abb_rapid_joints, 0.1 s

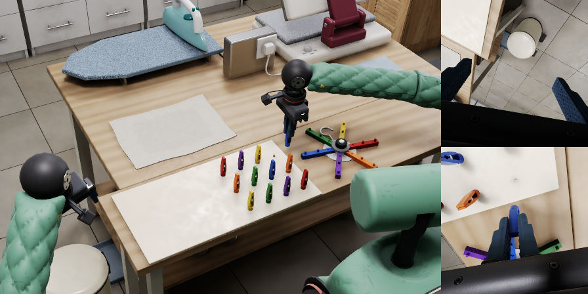R joints 98 43 -88 109 -82 95 -25, 728 -139 108, 0 0 -100, 100 3 0, 11. L joints 128 100 -85 125 -71 104 -132, 454 567 295, 37 -17 -91, -23 94 -26, 110. Torso joints 455. Base. Camera -441 630 1214, 69 -32 -65, -40 -92 3
T_ROB_R: MoveAbsJ [98.2,42.8,-87.6,108.7,-82.3,95.2,-25.1], vmax, fine, tool0;
T_ROB_R: g_MoveTo 11.4;
T_ROB_L: MoveAbsJ [127.8,99.5,-84.7,125.4,-71.4,103.5,-132.4], vmax, fine, tool0;
T_ROB_L: g_MoveTo 110.0;
Set_torso [455.4];
Set_base [0.0,0.0,0.0];

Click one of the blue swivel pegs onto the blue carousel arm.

T_ROB_R: MoveAbsJ [98.9,48.6,-87.9,111.7,-81.8,95.7,-24.0], vmax, fine, tool0;
T_ROB_R: g_MoveTo 0.0;
T_ROB_L: MoveAbsJ [127.8,99.4,-84.7,125.2,-71.4,103.6,-132.4], vmax, fine, tool0;
Set_torso [453.4];
